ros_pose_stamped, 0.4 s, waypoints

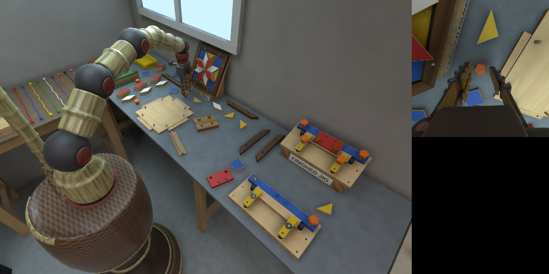R 773 301 53, 0 1 -100, -93 -36 -1, 42. Base. Camera 3 -594 820, 51 48 -71, 68 -74 -1
pose: {position: {x: 0.7734, y: 0.3006, z: 0.0526}, orientation: {x: -0.824, y: 0.566, z: 0.000, w: 0.004}}
gripper: {position: 0.0419}
base: {forward: 0.0000, left: 0.0000, turn_left: 0.000}

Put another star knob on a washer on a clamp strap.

pose: {position: {x: 0.7732, y: 0.3006, z: 0.0348}, orientation: {x: -0.825, y: 0.566, z: 0.000, w: 0.005}}
gripper: {position: 0.0424}
base: {forward: 0.0001, left: 0.0000, turn_left: 0.000}
